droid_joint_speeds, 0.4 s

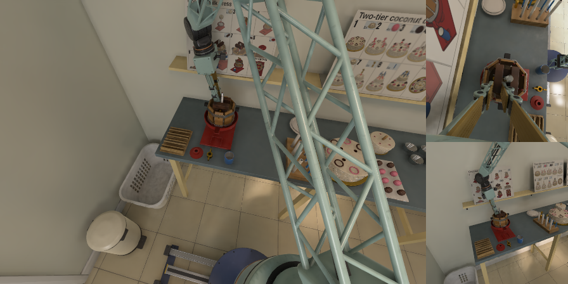R joints -31 50 84 -15 55 -50, 800 377 218, 0 -25 -97, -100 0 0, 23. Torso joints 264. Base. Camera 52 227 844, 58 13 -81, 22 -97 0

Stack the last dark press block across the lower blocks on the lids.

[0.01, 0.00, 0.00, 0.02, 0.00, -0.02, 0.79, 0.000, 0.000, 0.000, 0.000]
